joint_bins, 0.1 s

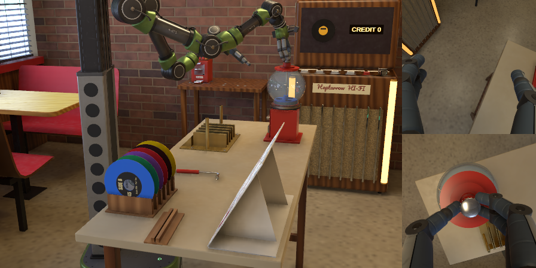R joints -23 58 63 13 -84 137, 763 65 392, 22 -17 -96, -45 -89 5, 19, tips 0 -18 144, 12 17 146, -12 18 146. L joints 44 22 104 62 -103 64, 599 503 312, 74 10 -67, 14 -99 0, 126, tips 0 74 145, 12 -72 147, -12 -72 147. Torso joints 688. Base. Camera 419 -2177 690, -3 96 -28, 100 2 -2

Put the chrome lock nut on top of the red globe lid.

126 131 121 113 131 149 9 128 128 128 128 128 128 128 128 128 128 128 128 128 128 128 255 128 128 128 128 128 128 128 128 128 128 128 128 128
